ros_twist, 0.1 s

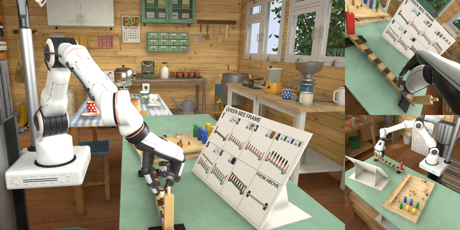R 476 -472 84, 0 1 -100, 95 31 0, 2, tips 22 50 176, 23 83 178, 9 64 89, -14 61 80, -31 59 72. Base. Camera 386 -1229 486, 15 96 -23, 99 -15 1

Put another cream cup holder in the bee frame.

twist: {linear: {x: 0.000, y: 0.000, z: 0.000}, angular: {x: 0.00, y: 0.00, z: 0.00}}
gripper: {position: 0.000}
thumb: {thumb_x: 0.000, thumb_y: 0.000, thumb_z: 0.000}
index: {index_x: 0.000, index_y: 0.000, index_z: 0.000}
middle: {middle_x: 0.000, middle_y: 0.000, middle_z: 0.000}
ring: {ring_x: 0.000, ring_y: 0.000, ring_z: 0.000}
little: {little_x: 0.000, little_y: 0.000, little_z: 0.000}
cmd_vel: {linear: {x: 0.000, y: 0.000}, angular: {z: 0.00}}
